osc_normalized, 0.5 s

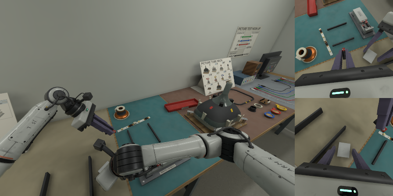R 412 101 33, 37 39 -84, 73 -68 0, 70. L 555 95 105, 1 -57 -82, -100 -3 0, 13. Base. Camera 158 -16 529, 83 -15 -54, -17 -98 0

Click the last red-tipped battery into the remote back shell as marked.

[0.032, 0.029, -0.070, -0.001, 0.001, -0.007, -0.09, 0.000, 0.000, 0.000, 0.000, 0.000, 0.000, 0.89, 0.000, 0.000, 0.000]
